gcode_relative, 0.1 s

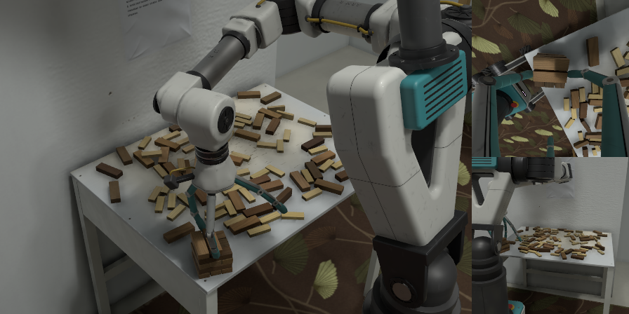R 381 79 69, -3 -6 -100, 56 -83 3, 139, tips 0 -45 199, 39 22 198, -119 69 177. Base. Camera -222 681 881, 55 -59 -59, -73 -69 1

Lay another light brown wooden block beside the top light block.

G91 G1 X0.0 Y0.0 Z0.0 A0.0 B0.0 C0.0 S123.8
